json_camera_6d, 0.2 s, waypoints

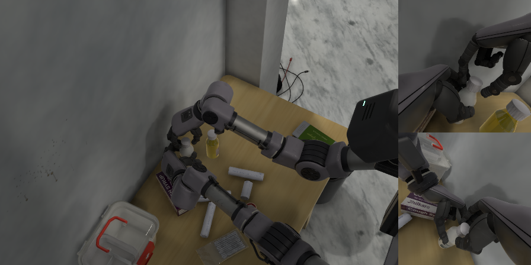R -39 30 1730, 4 52 85, -99 14 -4, 31, tips 16 24 124, 23 70 126, 5 70 125, -12 42 60, -27 39 54. L -41 58 1769, 42 -31 85, 87 41 -28, 38, tips 15 -20 124, 23 -73 125, 5 -73 125, -12 -43 55, -28 -40 51. Base. Camera 1600, -4 -53 -85
{"right": {"position": [-0.039, 0.030, 1.730], "rotation": [0.143, 0.839, -0.524, -0.989, 0.142, -0.043], "gripper": 0.031, "thumb": [0.016, 0.024, 0.124], "index": [0.023, 0.070, 0.126], "middle": [0.005, 0.070, 0.125], "ring": [-0.012, 0.042, 0.060], "little": [-0.027, 0.039, 0.054]}, "left": {"position": [-0.041, 0.058, 1.769], "rotation": [0.260, -0.859, -0.442, 0.871, 0.406, -0.277], "gripper": 0.038, "thumb": [0.015, -0.020, 0.124], "index": [0.023, -0.073, 0.125], "middle": [0.005, -0.073, 0.125], "ring": [-0.012, -0.043, 0.055], "little": [-0.028, -0.040, 0.051]}, "base": [0.000, 0.000, 0.000]}

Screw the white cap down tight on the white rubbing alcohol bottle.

{"right": {"position": [-0.039, 0.030, 1.729], "rotation": [0.470, 0.737, -0.486, -0.882, 0.413, -0.227], "gripper": 0.031, "thumb": [0.015, 0.024, 0.124], "index": [0.023, 0.069, 0.125], "middle": [0.005, 0.070, 0.125], "ring": [-0.012, 0.041, 0.064], "little": [-0.027, 0.038, 0.058]}, "left": {"position": [-0.040, 0.060, 1.771], "rotation": [0.254, -0.863, -0.436, 0.869, 0.402, -0.288], "gripper": 0.023, "thumb": [0.018, -0.054, 0.113], "index": [0.022, -0.054, 0.120], "middle": [0.005, -0.056, 0.120], "ring": [-0.012, -0.043, 0.055], "little": [-0.027, -0.040, 0.051]}, "base": [0.000, 0.000, 0.000]}
